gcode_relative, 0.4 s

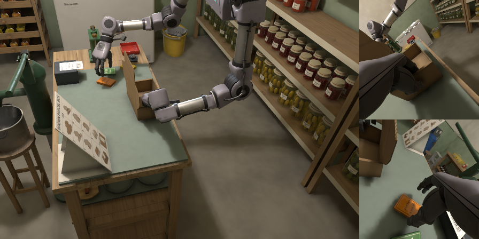R 518 -226 893, 0 1 -100, 56 83 0, 76, tips 15 1 125, 25 93 126, 5 93 125, -11 40 66, -27 38 59. L 326 100 855, 1 -17 -99, -5 98 -17, 4, tips 15 -42 123, 22 -62 125, 5 -61 124, -12 -43 55, -28 -40 51. Base. Camera 518 1134 1726, -22 -72 -66, -97 24 6

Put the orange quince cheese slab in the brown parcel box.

T1 G91 G1 X2.9 Y-0.1 Z-0.3 A0.0 B0.2 C-0.5 S76.9
T2 G91 G1 X0.0 Y0.0 Z0.0 A0.0 B0.0 C0.0 S0.0
